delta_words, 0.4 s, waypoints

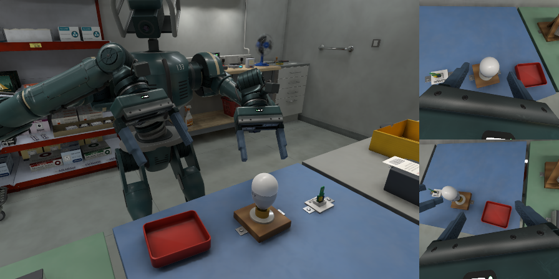R -89 208 444, 50 76 -42, -64 -1 -76, 110. L 128 262 520, 8 70 -71, -99 0 -11, 85. Base. Camera 431, 0 39 92, 100 0 0

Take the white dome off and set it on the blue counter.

R right 0 L left 1 down 48 near 37 tipaway 0 close 13 B500500500
